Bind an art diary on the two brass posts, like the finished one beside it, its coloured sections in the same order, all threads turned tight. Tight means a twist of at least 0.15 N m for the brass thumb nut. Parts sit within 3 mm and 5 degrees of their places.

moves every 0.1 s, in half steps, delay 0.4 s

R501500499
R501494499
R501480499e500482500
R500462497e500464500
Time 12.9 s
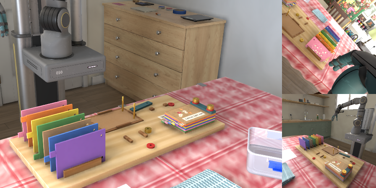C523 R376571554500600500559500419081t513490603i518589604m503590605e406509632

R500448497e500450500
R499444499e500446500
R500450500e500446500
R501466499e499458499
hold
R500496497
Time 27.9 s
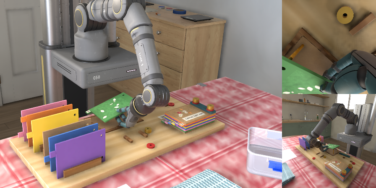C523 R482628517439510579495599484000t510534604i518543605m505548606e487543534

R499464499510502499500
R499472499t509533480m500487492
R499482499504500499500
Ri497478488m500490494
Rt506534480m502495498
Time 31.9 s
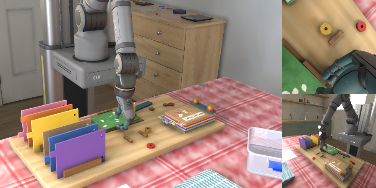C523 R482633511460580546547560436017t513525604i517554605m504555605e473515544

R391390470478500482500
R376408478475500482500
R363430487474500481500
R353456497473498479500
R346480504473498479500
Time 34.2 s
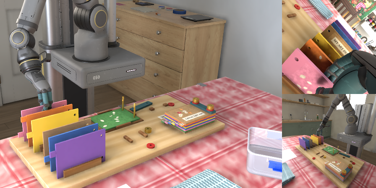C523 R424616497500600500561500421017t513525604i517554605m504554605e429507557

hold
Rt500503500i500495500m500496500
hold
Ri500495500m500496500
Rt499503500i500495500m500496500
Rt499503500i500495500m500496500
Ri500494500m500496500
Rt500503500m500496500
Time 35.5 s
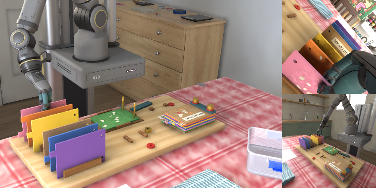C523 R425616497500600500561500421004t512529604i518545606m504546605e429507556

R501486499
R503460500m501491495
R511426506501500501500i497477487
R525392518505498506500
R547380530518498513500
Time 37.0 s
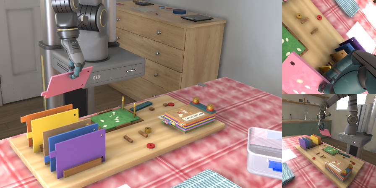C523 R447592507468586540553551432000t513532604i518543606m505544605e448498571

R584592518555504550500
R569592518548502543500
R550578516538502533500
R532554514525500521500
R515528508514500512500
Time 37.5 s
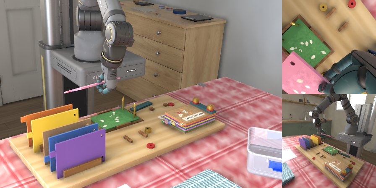C523 R468602510444544570524589462000t513532604i518543606m505544605e457512543

hold
hold
hold
hold
hold
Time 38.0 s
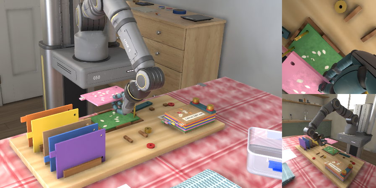C523 R479615513438511578501599487000t513532604i518543606m505544605e470535528

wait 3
R510510507496502504500
R521520516490504509500m499489494
R527528524487504512500
R527526524487504512500
R521518516490502509500
hold
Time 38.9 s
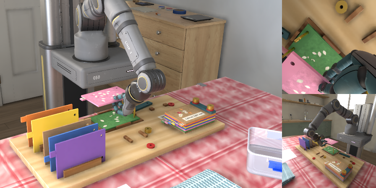C523 R479616514438511578500599486000t513532604i518543606m505544605e470535528

hold
hold
hold
R500498500503502497500
R500498500504502496500
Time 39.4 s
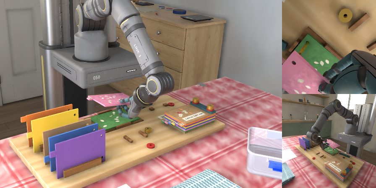C523 R484621518439512578492597479000t512532604i518543606m501544604e475537530

R500504500504502496500
R499514501
R499522501499500499500
R500528500494500500500
R500532500489500502500
R501534501487500504500
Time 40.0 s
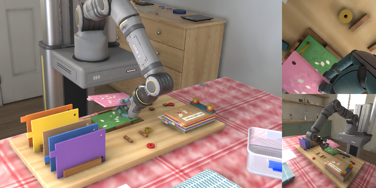C523 R484621518440512579494598481000t512532604i518543606m501544604e475537529

R500526500489498502500
R500514500i497476486
hold
hold
Rm503489493
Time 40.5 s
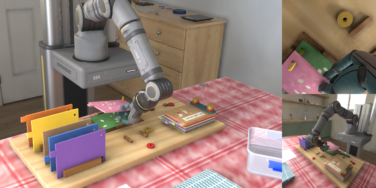C523 R484627518440515578493597475000t512532604i518543606m501544604e476539529

hold
Rt502516494i499487495m501494497
R500498500499500499500t499500500i500499500m497500500
R500498500496500498500t500499500i501501500m496501500
R500498500494500497500t500499500i501502500m499502500
R499500499492498491500t501499499i501503500m499502499
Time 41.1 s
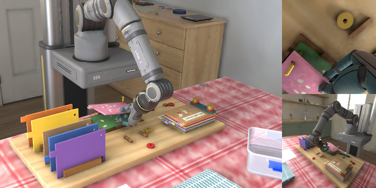C523 R484629518439517577493596473000t512532604i518543606m504544604e476539529

R500500497485496484500t501499500i500507501m500502500
R500502492477494472500t501494500i500513499m500507500
R500504489468490462500i500514498
R499506487459488453500t500497500i500511499m502506500
R499508487454488450500i500503499
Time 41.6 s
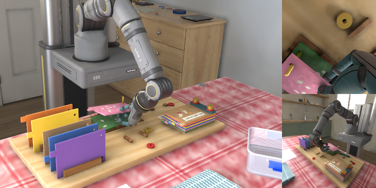C523 R484629518439520577495595471004t511528604i517543606m501546605e476537530

R499510487453488449500t500501500i500498500
R498514489451488447500i500497500m501500500
R494498484454490447500
R491466476460492447500
R482430457465494453500
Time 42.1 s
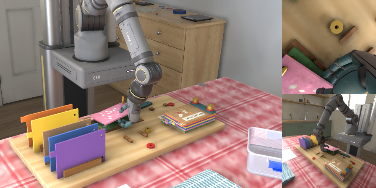C523 R484631515444553564522584450019t512524604i518557605m502554605e469524535

R466402434472496463500
R451388415474498472500
R440382403477500478500
R435390394477500481500
R430404385475500479500e428500520
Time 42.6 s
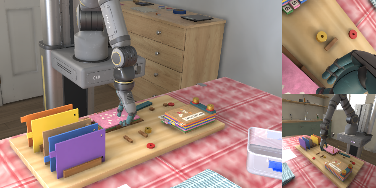C523 R484629510467586538552550431017t512525604i518554605m503554605e457511545

R429428375473500479500e422520495
R425456365470500476500e413540471
R427488368471500478500e413558455
R428520384474502481500
R437548411481502485500
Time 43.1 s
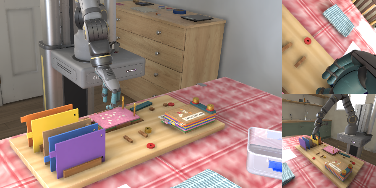C523 R473606490483596521560527424017t512525604i518554605m503554605e441505554

R449566438
R466572466494500497500
R482566484
R496550496
R500530500
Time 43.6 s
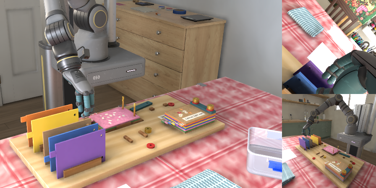C523 R458604464498600503562503421017t512525604i518554605m503554605e423516546

hold
hold
hold
hold
hold
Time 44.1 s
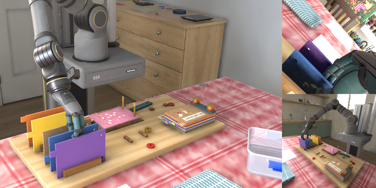C523 R454616459500600500562500421017t512525604i518554605m503554605e418525540

Rt500504500i500495500m500496500
hold
Ri500495500m500496500
Rt500504500i500495500m500496500
Ri500495500m500496500
Rt500504500i500494500m500496500
Rt500504500i500495499m500496500
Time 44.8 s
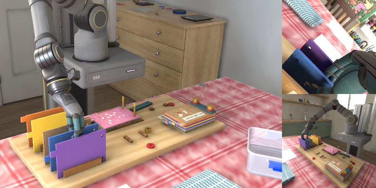C523 R454617459500600500562500421012t512527604i518551605m503552605e418525540

Rt500499500i500499499m500496500
Rm500495500
Rt502513495i499490496m501497498
Rt503527488i498482492m501495496
Rt505535481i498478489m501492494
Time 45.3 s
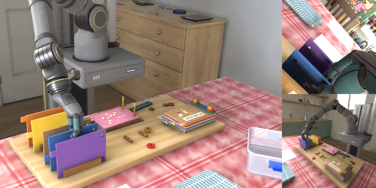C523 R454617459500600500562500421003t512530605i518545606m503546605e419525540

R500486500i498478488
R500464500t504532482m500491495
R506430503i497477487
R515398511503500503500
R529376520508500506500
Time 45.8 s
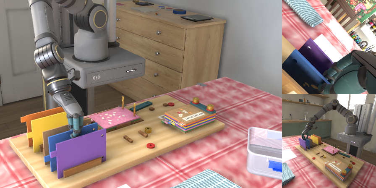C523 R454617459500600500562500421000t513532604i518543605m504544604e418525540

R547368527518500513500
R561386539529500522500
R569418554542500534500
R562458570552502542500
R548496584558502548500
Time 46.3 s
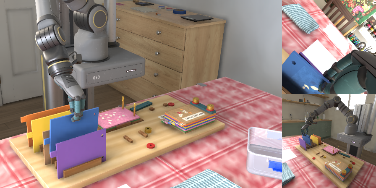C523 R456602461499600501561502421000t512532604i518543605m503545604e423517546

R537524594557504550500
R531538599557502550500
R530546600557502550500
R529552599557502550500e545540448
R529564596557502550500
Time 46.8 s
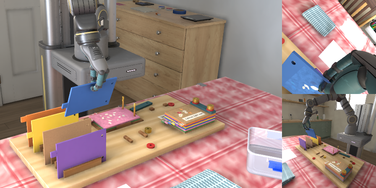C523 R468586474476592530557538427000t512532604i518543605m503545604e440508548

R527578592557502550500
R526592585555502547500
R525600575551502543500
R523594563541502536500
R518578549531502528500
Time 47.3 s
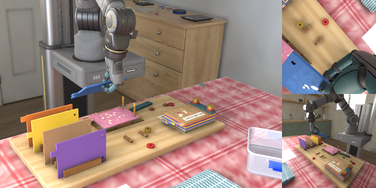C523 R473595496449559563533581451000t512532604i518543605m503545604e450514539

R511554533520500519500
R505528517512500510500
hold
hold
hold
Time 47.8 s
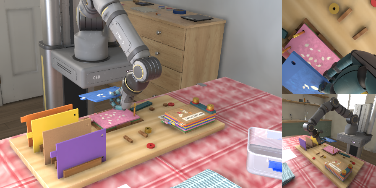C523 R478612511439517577505598482000t512532604i518543605m503545604e462533527

R511510509497504506500
R521520516495506510500
R529528522494506514500
R527528521495506513500t506531483i497476486
R521520516498504510500
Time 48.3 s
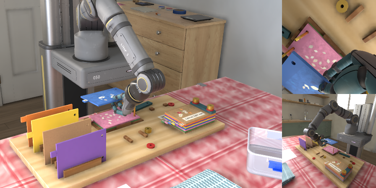C523 R479616514438510578501599488000t512532604i518543605m503545604e465537526

hold
R503502503499502501500
hold
hold
hold
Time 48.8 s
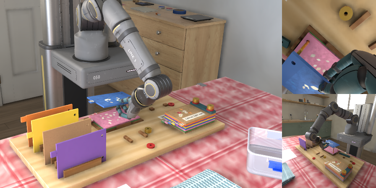C523 R483620517440508580492599485000t512532604i518543605m503545604e469541526

R499500499
R499504499
R499510499
R500516500
R500520500499500501500
R500524500494500503500
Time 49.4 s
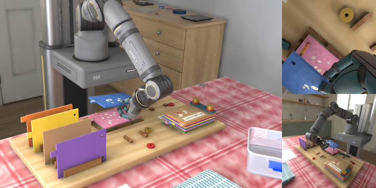C523 R484621518441508580491598484000t512532604i518543605m503545604e469541526

R501528501488498505500
R501528501484498506500
R501520501487498507500
hold
hold
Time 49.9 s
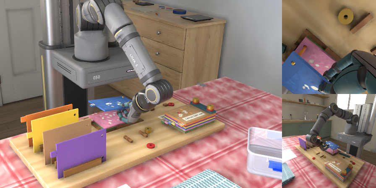C523 R484625518441509580490598483000t512532604i518543605m503545604e470543525

hold
hold
R500498500499500499500t503517493i499487494m501495497
R500498500497500497500t501500500i500499500m500499500
R500498500494500497500t500499500i501501500m500501500e492492500
R499500499493498495500t501499500i503501500m500502500
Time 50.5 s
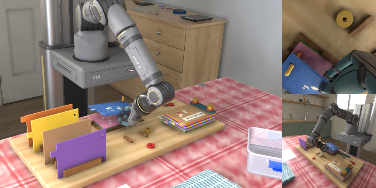C523 R484628518440512579487596476000t512532604i518542605m503545605e472543526

R500500497489496488500t501499499i501502499m500502499
R500502494482494478500t501498500i500502500m500503500
R502504490472492466500t501494500i500510500m500507500
R502506487463490457500t501495500i500509500m500508500
R501508486457488450500t500497500i500506500m501507500
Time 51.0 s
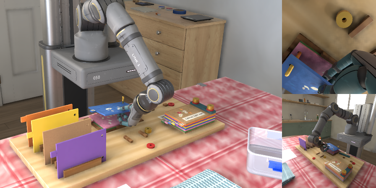C523 R484628518440516578490596473004t511529604i518545606m503547605e471542526

R499508487454486447500m501503500
R496510490454486447500m501499500
R496508490454486447500m500497500
R495492486454488447500
R491468478458490449500
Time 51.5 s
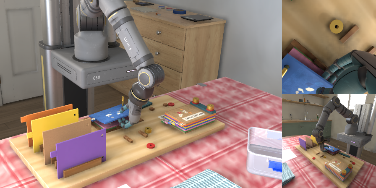C523 R485631515443549567517586452018t512525604i518553605m503556605e465530530

R473430465465494453500e417436569
R451398453470496462500e399440579
R424380445476500471500e397448592
R406380442477500478500e408458598
R391392440475500479500e413474594
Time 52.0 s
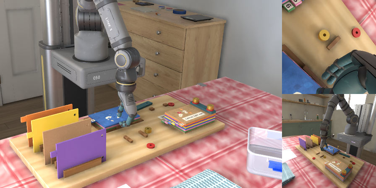C523 R484630511464584540550554432017t512525604i518553605m503554605e455514540

R379408437474500478500
R365434434470500476500
R360462431467500473500
R368496434470500476500
R388528440477500481500
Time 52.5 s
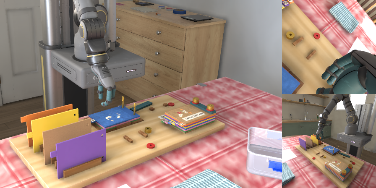C523 R467607499482596522559528424017t512525604i518553605m503554605e435504558

R418556453485500489500t501500500
R446570465
R473570479
R488560490
R497540497
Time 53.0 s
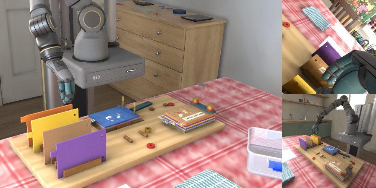C523 R442604485499600502562503421017t512525604i518553605m503554605e410513567

hold
hold
hold
hold
hold
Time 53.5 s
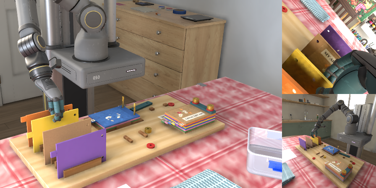C523 R436616482500600500562500421016t513525604i518553605m503554605e403523562

hold
hold
R503498497
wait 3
R500500500
hold
Rt500502500i500497500m500498500
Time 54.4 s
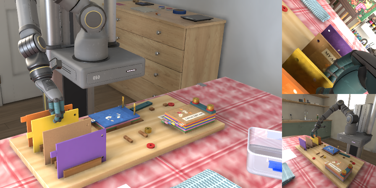C523 R437616482500600500562500421016t513525604i518553605m503554605e403523561

Rt500504500i500495500m500496500
Ri500495500m500496500
Rt500504500i500494500m500495500
Rt500503500i500494500m500495500
Rt500503500i500494500m500495500
Rt500503500m500495500
Rt500499500m500497500
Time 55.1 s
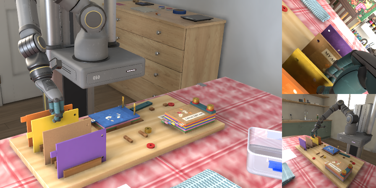C523 R436617482500600500562500421009t513528604i518549606m503550605e403523561

Rt501512496i499490496m500497498
Rt503525489i498483492m501494496
R501496499t504533481i498478487m501491494
R503474500t504532482
R504442502i497477487m500491495
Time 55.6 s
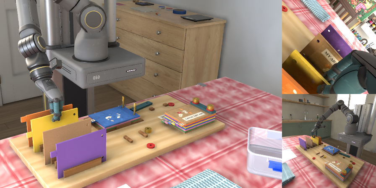C523 R436616482500600500562500421003t513529605i518544606m503544606e403523561

R515404511503500503500m500490495
R529378520508500506500
R552372533522500515500
R575384543536500527500e620414518
R587428547549500539500e627434484
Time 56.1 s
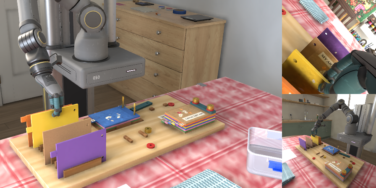C523 R437611482500600500562500421000t513532604i518543606m504544604e404521563

R591472549558502548500e608466452
R586508549562502552500t504530484m498488493
R582526547562504552500
R576540547561504555500
R576548547561504555500
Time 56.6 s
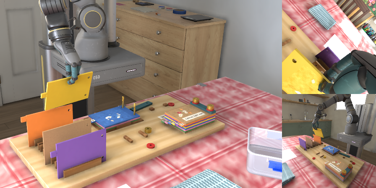C523 R449589491483596521560527424000t513533603i518543606m506545605e422505569

R577562548561502555500
R576576550561500555500
R570594550559500552500
R562602546553500549500e589634402
R547592539544500539500
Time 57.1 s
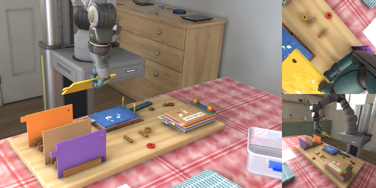C523 R464595502453565560537576447000t513533604i518543606m506544605e436509549

R533572530531500528500
R518544519518500516500
hold
R503506503
hold
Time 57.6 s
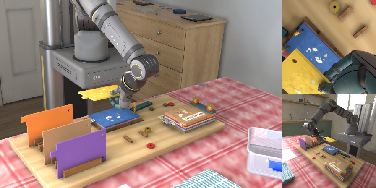C523 R477612512439518577506598482000t513533604i518543606m506544605e453534526

Rt505530483
hold
R507504505499500501500
R517514512496500504500
R526522519491498505500
R529526522491498505500
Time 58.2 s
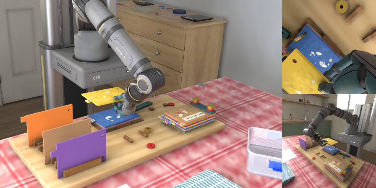C523 R479616513438511578501599487000t513533604i518543606m506544605e457541523

R525520521493498504500
R514512512494500503500
R505504506
hold
hold
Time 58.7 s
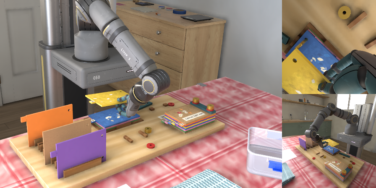C523 R482619516437512577499599483000t514533604i518543606m506544605e460542523

hold
hold
hold
R497500500
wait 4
R500500500t506530483m499487492
R499506501
